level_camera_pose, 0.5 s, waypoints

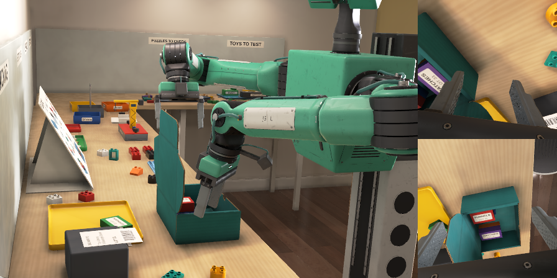R -71 276 1479, 9 93 -35, 97 0 26, 110. L 12 381 1084, -22 97 12, -42 1 -91, 60. Base. Camera 495, 1 21 98, 100 -4 0
R482569620509593465597500526110 L503595521478597512458501409060 B500500500

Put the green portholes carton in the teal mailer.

R482569620509594466597500525110 L480596502481596518431500428060
